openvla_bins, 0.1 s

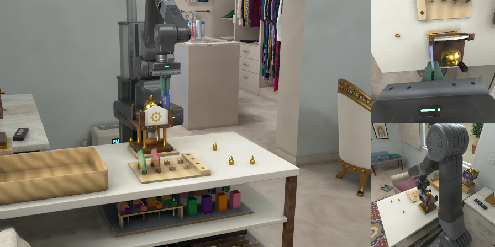R -79 -117 1807, 0 97 25, -93 9 -35, 4. Base. Camera 564, 0 -97 -25

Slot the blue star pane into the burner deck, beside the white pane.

128 136 131 128 128 128 1 128 128 128
